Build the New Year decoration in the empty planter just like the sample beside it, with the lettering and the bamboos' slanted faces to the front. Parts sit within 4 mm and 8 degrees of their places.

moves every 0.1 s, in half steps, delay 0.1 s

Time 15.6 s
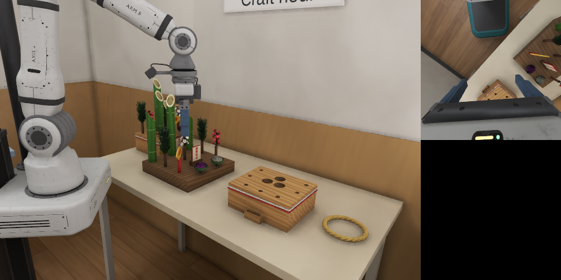C518 R483561455501600500491500600110e399463450

hold
B500500497
B500500489
B500500476
R500500498 B500500459
B500500443
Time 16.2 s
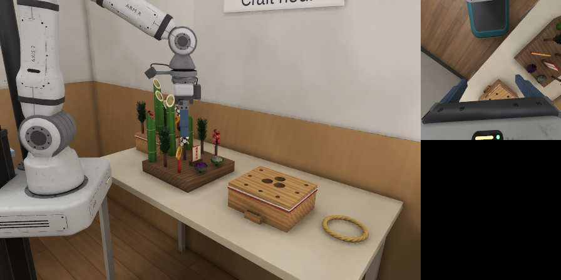C518 R483561451501600500494500600110e399463449

R500500498 B500500429
B500499417
R500500498 B500499406
B499499396
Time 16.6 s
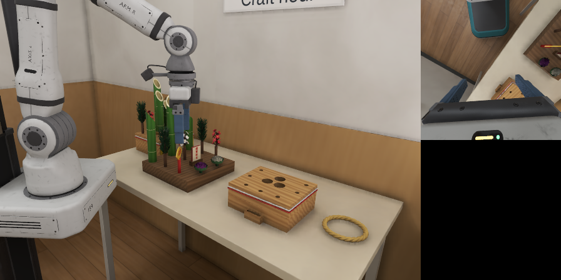C518 R483561435501600500509500600110e399463446

B499498389
R498500500500502500500 B500497384
B501496382
B500496382
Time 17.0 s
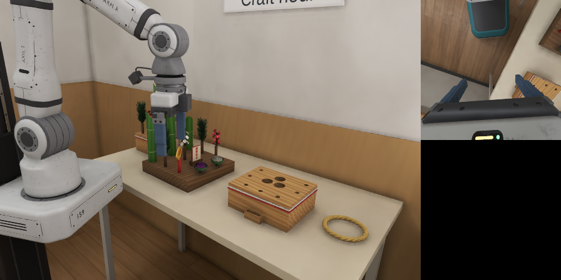C518 R477561412501600500532500595110e398462441

R500500500 B499497385
B500494392
B500494402
B497496412
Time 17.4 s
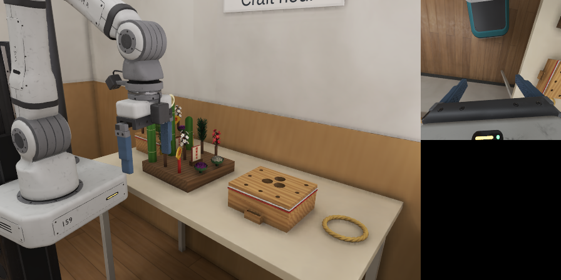C518 R467561390501600500553500585110e397463437

R499496509 B499492428
B499491443
R503500501500498500500 B498492456
B498491471
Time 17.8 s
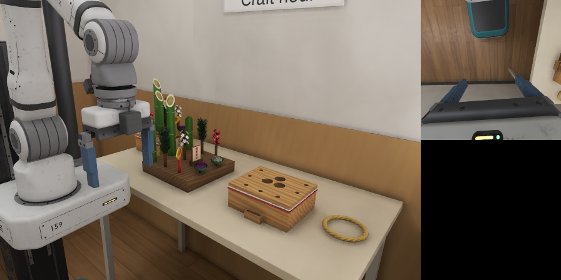C518 R459561380501600499563500578110e396463435

B502490483
R501500502 B510490488
R502500503 B522490494
B532492506
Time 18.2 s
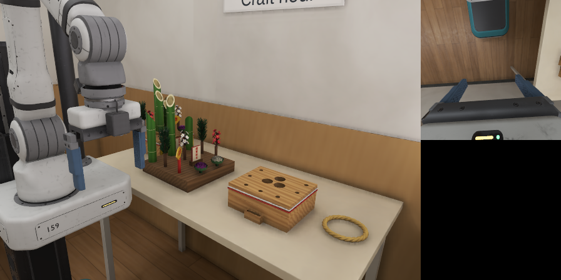C518 R458561372501600499567500574110e397462431

B540494515
B546495517
B550495517
B551496517
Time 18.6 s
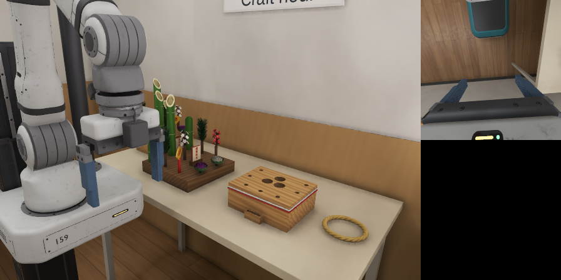C518 R471561360501600499567500574110e411462418

B549497517
B544497517
B537497517
B528498517
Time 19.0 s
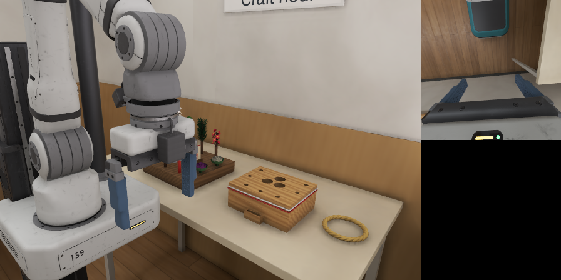C518 R485561347501600499567500574110e424463406

B517498517
B507498518
B501499520
B500499524
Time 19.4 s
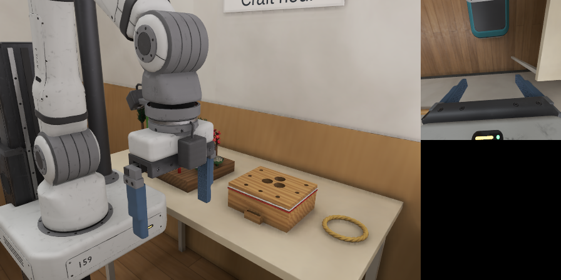C518 R489561346501600499565500576110e427463404

B500499532
R503500501 B500499543
R501500502 B500499555
B500500565
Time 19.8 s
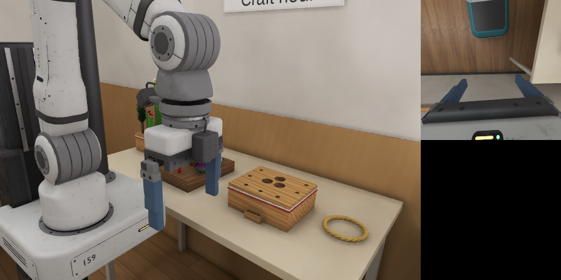C518 R494561352501600499560500580110e429463405

B500500576
R501500502 B500500587
B501501597
B502501607
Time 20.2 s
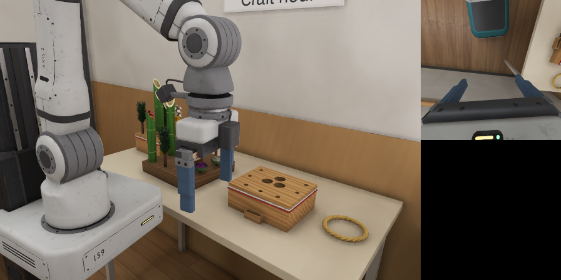C518 R503561366501600500547500588110e430463408

R500500500500498500500 B502501614
B502502620
B502503623
R500500502 B501502626
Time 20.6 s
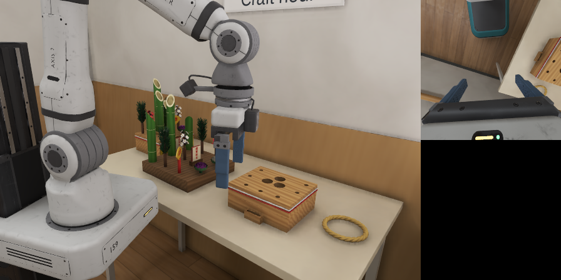C518 R513561388501600500524500597110e432463412

B502505624
B502506622
B500504619
B501507613
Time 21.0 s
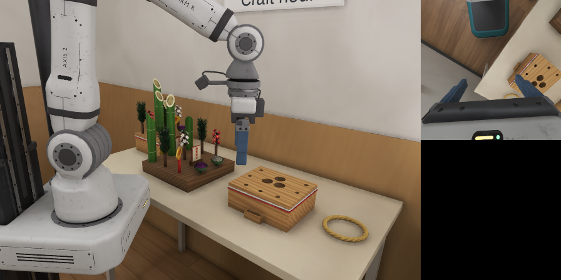C518 R517561415501600500498500600110e433463417

B502509602
R505504503 B497505591
B498508584
B499510575
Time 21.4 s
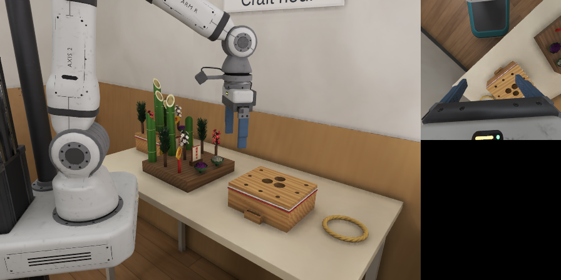C518 R516560438501600501477500597110e433462422

B499508569
B500509561
R502500501500502500500 B500511549
B498510536
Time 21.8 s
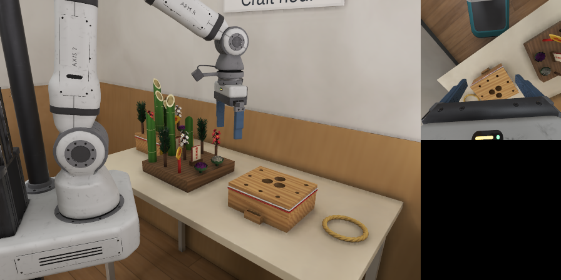C518 R513561453501600500465500594110e433463425

R499498493 B498510526
hold
R502500501
hold
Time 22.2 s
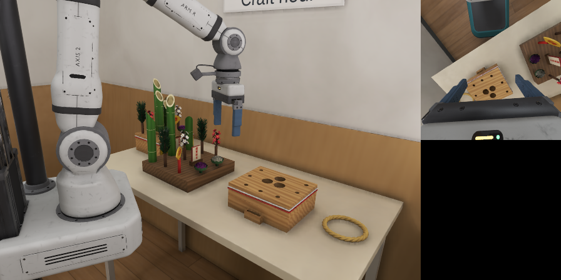C518 R512561456501600500461500592110e433463426

hold
hold
hold
hold
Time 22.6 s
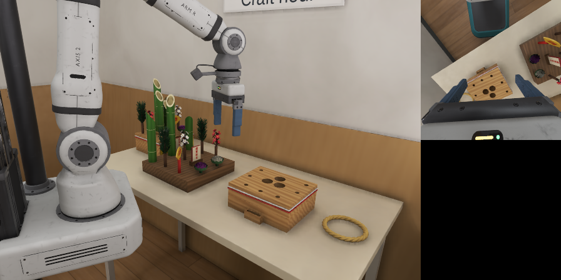C518 R512561455501600500461500592110e433463426

hold
R519508493500502500500 B500500500
R538520484500504500460
R567534476500506500460
R580542467500506500460
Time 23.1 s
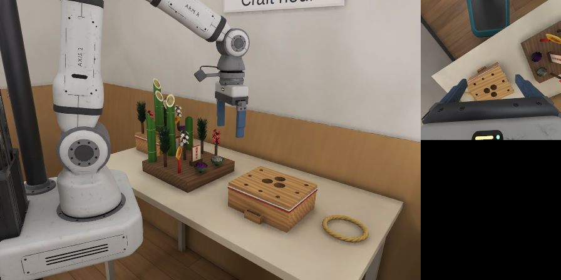C518 R518563454501600500463500593107e441463428

R590544462500508500460
R597550462500508500460
R597550462500508500460
R597548462498508499460
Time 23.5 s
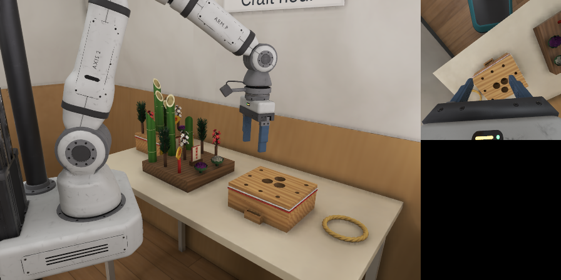C518 R536573446500600501468499595071e460468429

R599550463498508499500
R599550463498508499500
R598550460501508498500
R598548460501508498500
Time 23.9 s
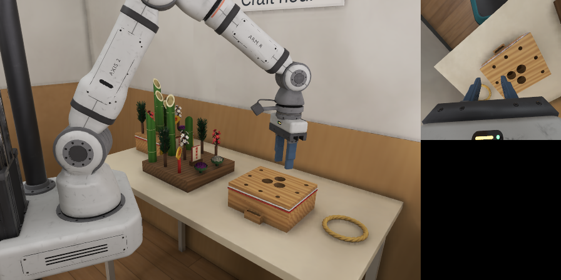C518 R556583439500600500473500596036e479478429

R597548462500508500500
R597550462498508499500
R597552462498508499500
R594554462500510500500
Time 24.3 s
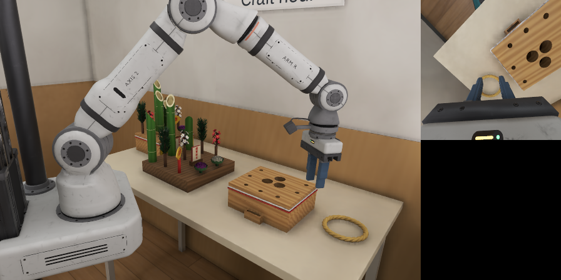C518 R576593430500600500479500598036e497492426

R592560466501508498500
R584570468499508497500
R568580474
R549584481500504500500
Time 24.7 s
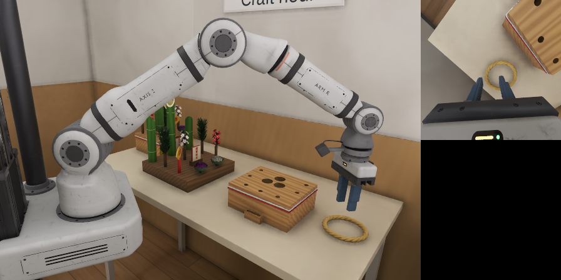C518 R594606423500600500485500599036e511510423

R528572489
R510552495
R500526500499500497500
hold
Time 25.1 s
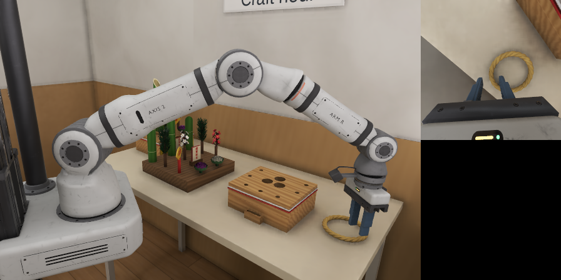C518 R599619421499600500486500599036e516519422

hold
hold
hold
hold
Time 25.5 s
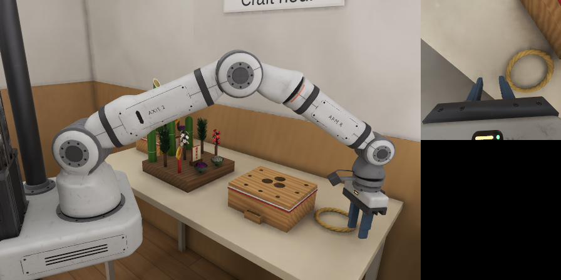C518 R599619421500600500486500599036e516519422

R501488506
R500478512
R500482514
R500496514
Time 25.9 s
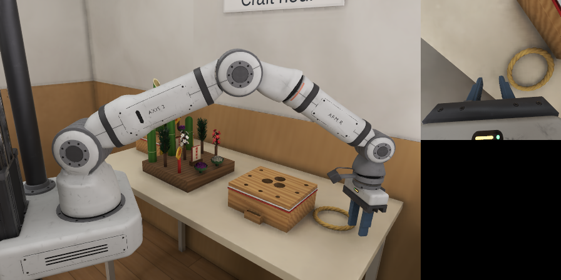C518 R599617423500600500486500599036e515518423

R502512508
R500520504
hold
R498506499
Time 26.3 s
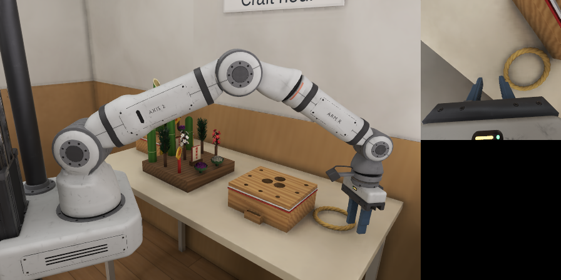C518 R599619425500600500486500599036e516519423

hold
hold
hold
R498490515
R495480530
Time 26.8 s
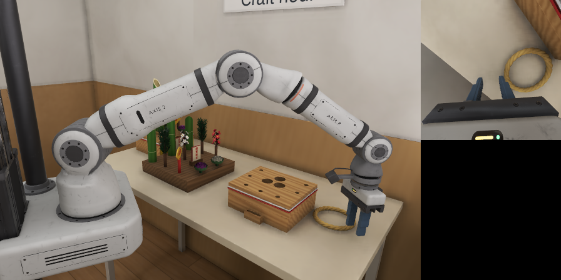C518 R599620424500600500486500599036e516519424

R492478547
R490488550
R492506535
R497522517
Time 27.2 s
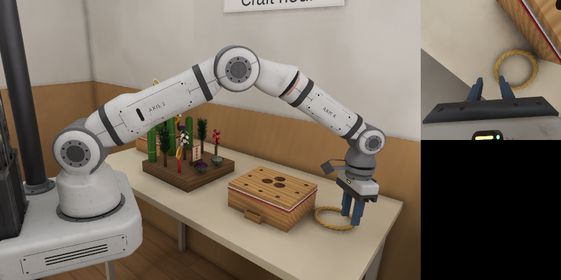C518 R597616434500600500486500599036e514516428

R499522502
hold
hold
hold
